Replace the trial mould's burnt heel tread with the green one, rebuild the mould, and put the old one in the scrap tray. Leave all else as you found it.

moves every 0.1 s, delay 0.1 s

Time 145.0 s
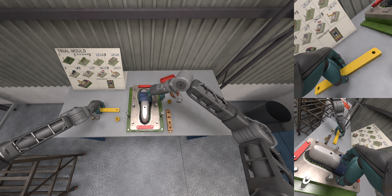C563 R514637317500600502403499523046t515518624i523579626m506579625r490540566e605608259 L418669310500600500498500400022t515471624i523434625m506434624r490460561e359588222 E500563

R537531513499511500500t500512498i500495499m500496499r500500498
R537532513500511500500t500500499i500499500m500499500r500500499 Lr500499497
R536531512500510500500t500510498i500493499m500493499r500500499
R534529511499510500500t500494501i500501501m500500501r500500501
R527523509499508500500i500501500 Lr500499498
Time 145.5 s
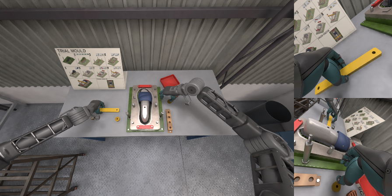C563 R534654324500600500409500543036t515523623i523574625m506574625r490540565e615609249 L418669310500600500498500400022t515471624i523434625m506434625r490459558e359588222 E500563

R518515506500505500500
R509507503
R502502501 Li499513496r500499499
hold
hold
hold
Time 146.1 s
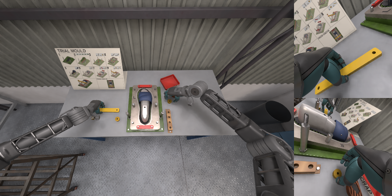C563 R541659326500600500412500548044t515517625i524576625m506576626r490540566e617610245 L418669310500600500499500400022t515472624i524434625m506434625r490457555e359588222 E500563

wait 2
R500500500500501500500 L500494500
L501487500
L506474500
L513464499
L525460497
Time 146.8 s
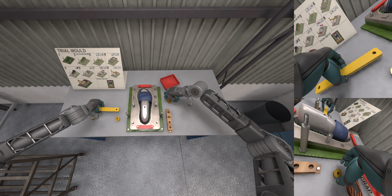C563 R541659326500600500413500549044t515517625i524576625m506576626r490540566e617610245 L421660309500600500498500400022t515472624i524434625m507434625r490457555e359586221 E500563

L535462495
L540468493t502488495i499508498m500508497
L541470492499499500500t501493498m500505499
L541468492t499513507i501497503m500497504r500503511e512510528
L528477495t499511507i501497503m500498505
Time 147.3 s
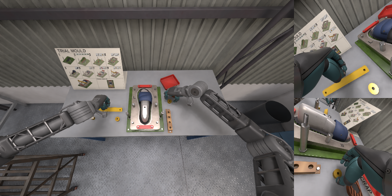C563 R541660326500600500413500549044t515517625i524576625m506576626r490540566e617610245 L440642306500600500499500400000t516452618i523444623m506446621r490457556e362589228 E500563

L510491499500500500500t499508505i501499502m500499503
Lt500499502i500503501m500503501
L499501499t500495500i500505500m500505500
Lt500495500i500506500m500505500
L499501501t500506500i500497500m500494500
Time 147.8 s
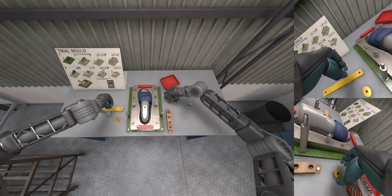C563 R541660326500600500413500549044t515517625i524576625m506576626r490540566e617610245 L445638305500600500499500400000t515459624i524445626m506447626r490460566e364591234 E500563

L493507503t500520500i500482500m500480500
L485514505t500523500i500478500m500477500
L477523507500501500500
L471529509
L468532510500501500500
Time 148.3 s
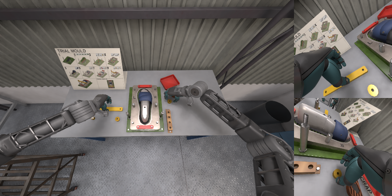C563 R541660326500600500413500549044t515517625i524576625m506576626r490540566e617610245 L435648308500600500498500400041t515481625i524425626m506425626r490460566e362589228 E500563

L469530510
L475524508
L484516506
L492508503
hold
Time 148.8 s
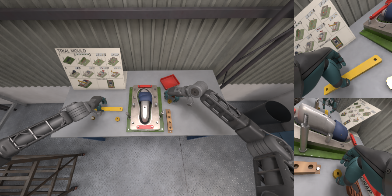C563 R541660326500600500413500549044t515517625i524576625m506576626r490540566e617610245 L424659312500600499498499400042t515482625i524425626m506424626r490460566e360588224 E500563

hold
hold
L501500500500501500500
L501501500
L500507500
L501514500
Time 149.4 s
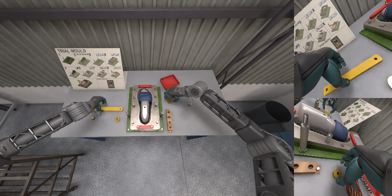C563 R541660326500600500413500549044t515517625i524576625m506576626r490540566e617610245 L424659312500600500497500400042t515482625i524425626m506424626r490460566e360588224 E500563

L501518499501500500500
L501518499
L500514500
L500511500
hold
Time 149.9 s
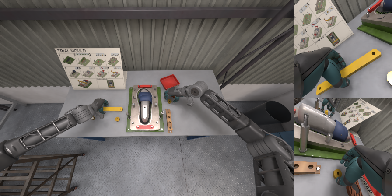C563 R541660326500600500413500549044t515517625i524576625m506576626r490540566e617610245 L424668312500600501497501400042t515482625i524425626m506424626r490460566e361592225 E500563

L500502500
Lt500494500i500506500m500506500
hold
Lt500494500i500507500m500506500
Lt500494500i500507500m500506500
